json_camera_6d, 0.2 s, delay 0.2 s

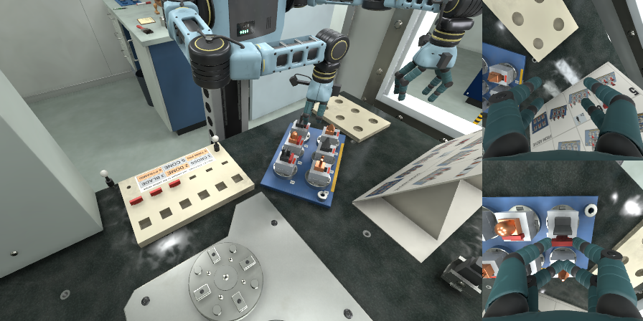R 230 -134 748, 3 70 71, 41 -66 63, 25, tips 19 -21 130, 19 20 131, -19 6 126, -19 -5 126. L 486 -188 659, 3 70 71, 99 6 -10, 60, tips 19 38 131, 19 -38 131, -19 -38 131, -19 38 131. Base. Camera 548, -2 -70 -71
{"right": {"position": [0.230, -0.134, 0.748], "rotation": [-0.912, -0.275, 0.305, 0.410, -0.657, 0.632], "gripper": 0.025, "thumb": [0.019, -0.021, 0.130], "index": [0.019, 0.020, 0.131], "middle": [-0.019, 0.006, 0.126], "ring": [-0.019, -0.005, 0.126]}, "left": {"position": [0.486, -0.188, 0.659], "rotation": [0.114, -0.711, 0.694, 0.993, 0.063, -0.098], "gripper": 0.060, "thumb": [0.019, 0.038, 0.131], "index": [0.019, -0.038, 0.131], "middle": [-0.019, -0.038, 0.131], "ring": [-0.019, 0.038, 0.131]}, "base": [0.000, 0.000, 0.000]}

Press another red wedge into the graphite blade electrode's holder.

{"right": {"position": [0.226, -0.130, 0.752], "rotation": [-0.908, -0.283, 0.308, 0.418, -0.661, 0.624], "gripper": 0.011, "thumb": [0.019, 0.000, 0.122], "index": [0.019, -0.013, 0.115], "middle": [-0.019, -0.010, 0.117], "ring": [-0.019, 0.012, 0.116]}, "left": {"position": [0.486, -0.188, 0.659], "rotation": [0.114, -0.711, 0.694, 0.993, 0.063, -0.098], "gripper": 0.059, "thumb": [0.019, 0.038, 0.131], "index": [0.019, -0.038, 0.131], "middle": [-0.019, -0.039, 0.131], "ring": [-0.019, 0.038, 0.131]}, "base": [0.000, 0.000, 0.000]}
